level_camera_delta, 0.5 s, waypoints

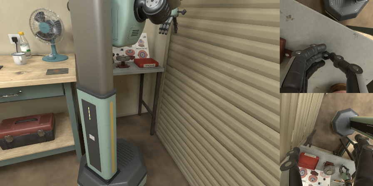R 203 110 1103, -1 100 -1, -69 -1 -73, 126, tips 0 -75 145, 23 74 147, 0 74 147, -23 74 147. L -255 443 1319, -1 100 -1, -76 -1 -65, 14, tips 0 15 144, 23 -9 144, 0 -17 148, -23 -9 144. Base. Camera 1326, 3 46 89, 100 -6 0

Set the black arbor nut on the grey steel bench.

R500500500500500500500r500500500 L500509500500500500486t500493497i500500500m500511496r500500500 B500500500
